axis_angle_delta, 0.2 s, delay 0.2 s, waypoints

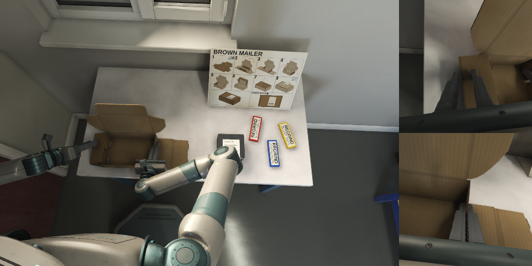R 509 -48 828, 86 1 -51, 1 -100 0, 2. L 489 234 880, 55 -38 -74, 0 -89 46, 26. Base. Camera 177 -262 1969, 33 1 -94, 4 -100 0

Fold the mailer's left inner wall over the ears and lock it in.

right position: 0.0 0.1 -0.1; rotation: -0.09 0.99 -0.11 0.4; gripper: 0.0
left position: 1.8 -5.1 0.3; rotation: 0.55 -0.76 0.36 15.5; gripper: 2.6
base: 0.0 0.0 0.0
